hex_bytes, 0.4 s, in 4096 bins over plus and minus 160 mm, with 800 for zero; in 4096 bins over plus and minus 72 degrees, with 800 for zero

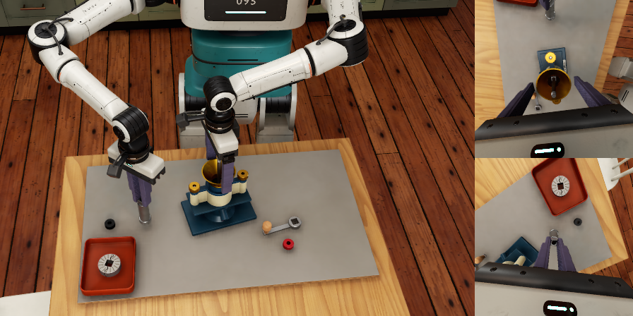R -201 1121 845, 0 100 0, -86 0 52, 17. L -12 1073 898, 0 100 0, -35 0 94, 103. Base. Camera 1254, 2 75 66, 100 -3 0

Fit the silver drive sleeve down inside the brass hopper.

800800800800800800FFF7FB7F0514800800800311800800800
